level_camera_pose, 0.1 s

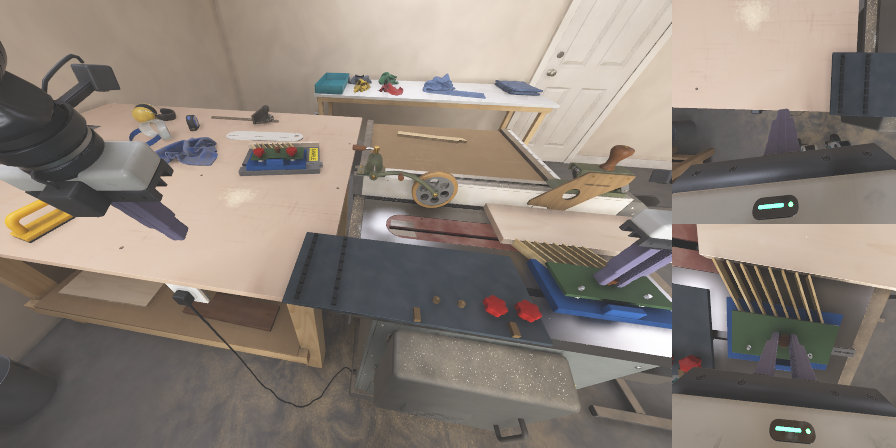R 576 406 258, 0 100 0, 99 0 -16, 20. L -260 262 256, 0 95 31, 100 0 0, 0. Base. Head 0 44. Camera 1375, 0 69 72, 100 0 0
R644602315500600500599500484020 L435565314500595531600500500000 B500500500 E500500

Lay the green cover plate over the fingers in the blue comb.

R644602315500600500599500484034 L435566314500595531600500500000
